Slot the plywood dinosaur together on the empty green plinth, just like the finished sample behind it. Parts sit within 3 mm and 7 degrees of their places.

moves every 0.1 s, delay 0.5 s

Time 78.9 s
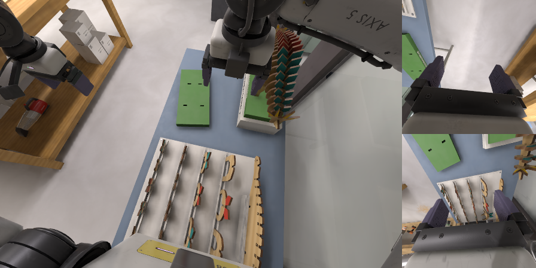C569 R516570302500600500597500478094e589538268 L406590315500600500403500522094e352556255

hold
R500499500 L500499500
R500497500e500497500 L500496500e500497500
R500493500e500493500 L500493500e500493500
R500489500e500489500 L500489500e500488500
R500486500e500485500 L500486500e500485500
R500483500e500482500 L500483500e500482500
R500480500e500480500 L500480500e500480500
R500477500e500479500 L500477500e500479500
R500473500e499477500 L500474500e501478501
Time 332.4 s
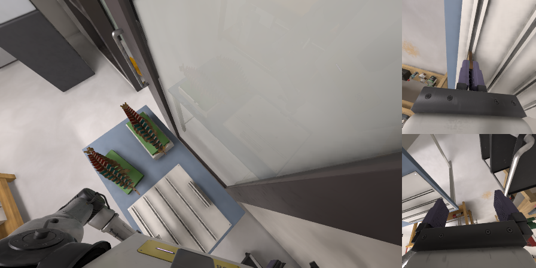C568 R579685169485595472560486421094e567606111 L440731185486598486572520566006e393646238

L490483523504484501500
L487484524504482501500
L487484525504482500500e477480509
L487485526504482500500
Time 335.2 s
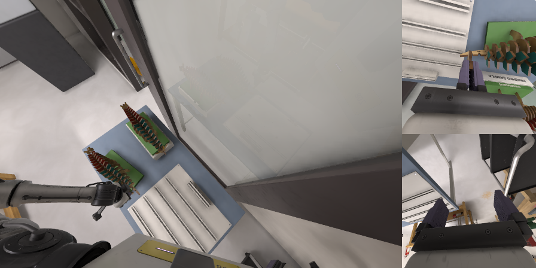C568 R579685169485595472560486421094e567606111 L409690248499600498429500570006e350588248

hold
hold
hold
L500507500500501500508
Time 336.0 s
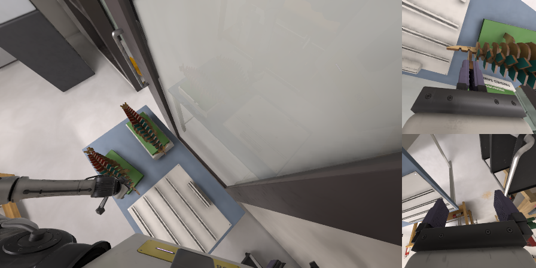C568 R579685169485595472560486421094e567606111 L406694255500600500418500557006e350588249

L500510500
L500510500
L500510500
L500510500e504506505
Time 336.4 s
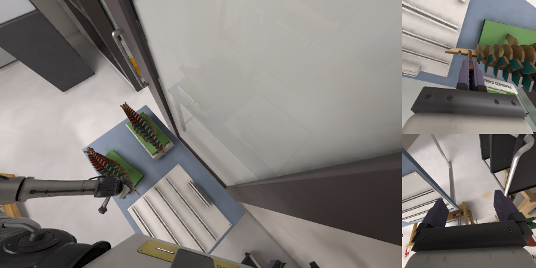C568 R579685169485595472560486421094e567606111 L406699255500600500419500558006e351592249

L500509500e503505504
L500508501
L500507499
hold
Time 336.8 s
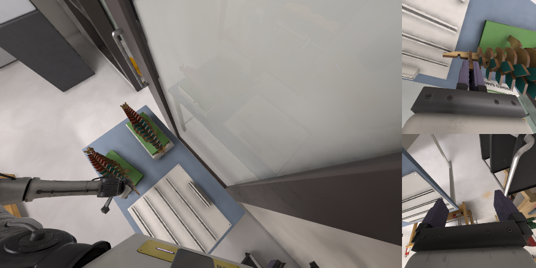C568 R579685169485595472560486421094e567606111 L406704255500600500419500558006e353596249

hold
hold
hold
hold
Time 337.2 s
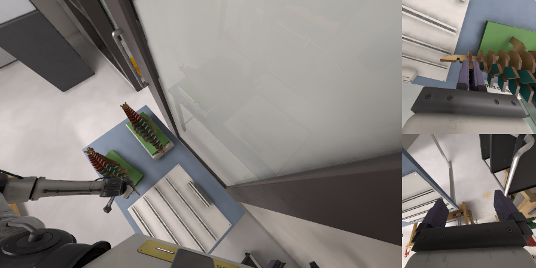C568 R579685169485595472560486421094e567606111 L406707255500600500419500558006e354598250

L500500500500500500510
L500500500500500500507
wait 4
L500499500
L500495500
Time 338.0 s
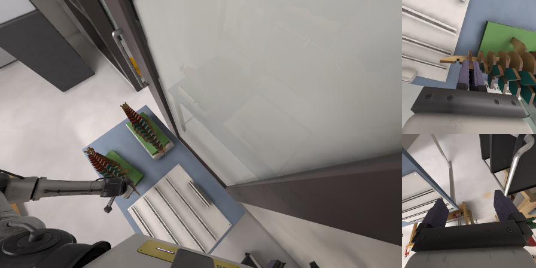C568 R579685169485595472560486421094e567606111 L406708255500600500419500558008e354598250

L501489499
L502479497500501500500
L505473493500504500500
L510478483500510501500
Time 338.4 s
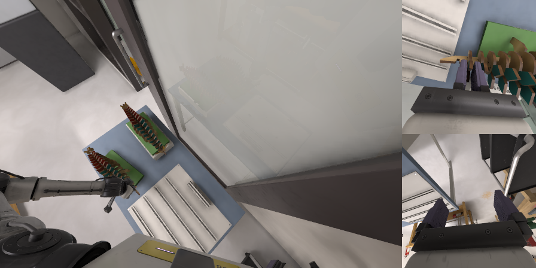C568 R579685169485595472560486421094e567606111 L406707255500600500419500558013e354598250

L516488474499515501500
L519496469498518501500
L518498468498519501500
L519500468498519501500
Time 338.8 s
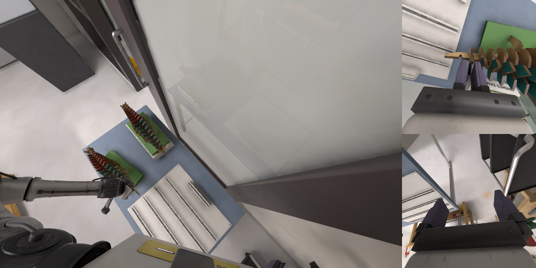C568 R579685169485595472560486421094e567606111 L407699253500600500420500560013e352593249

L519501469498518501500
L519502470498518501500
L518501469498518501500
L519502469498518501500
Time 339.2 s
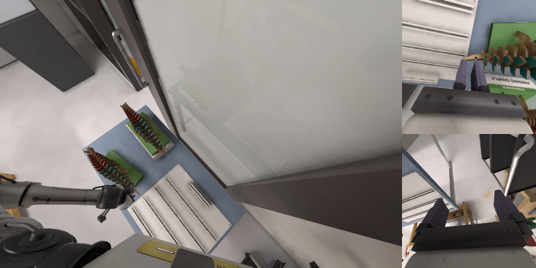C568 R579685169485595472560486421094e567606111 L413696243498600498435500576013e352595248

L519503469497518501511e515527497
L519503469497519501500e516527498
L518503470498519500500e517526496
L518503469497518500500
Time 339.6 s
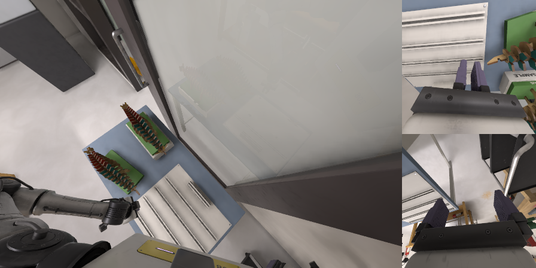C568 R579685169486595472560486421094e567606111 L421696230496600497457502590013e355604247

L518503470497518500500
L519503470497518500500
L518503469497518500500
L518503469497518500500
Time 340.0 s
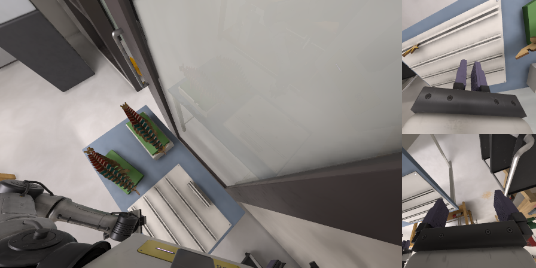C568 R579685169486595472560486421094e567606111 L428698217494600494483505598013e361615245

L518504469497518500500
L519504469497518500500
L519505469497518500500
L519506469496518500500e530524492
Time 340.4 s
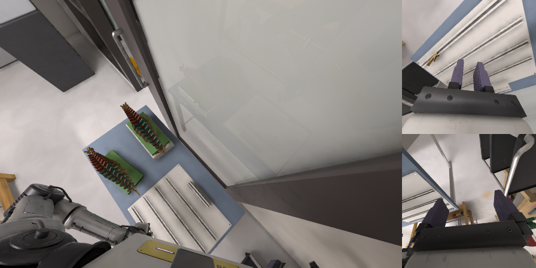C568 R579685169486595472560486421094e567606111 L436699204492599492510509599024e369626242

L518507470496518500500e532522493
L518509471496518499500
L518512470496518499500
L518520470496517499500
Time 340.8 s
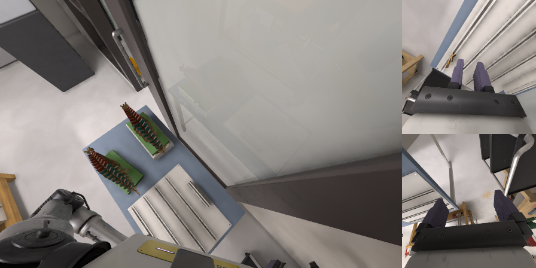C568 R579685169486595472560486421094e567606111 L444701190490599490536513592024e379637238

L516527474497515499500
L509533485498509500500
L503533495
L500526500
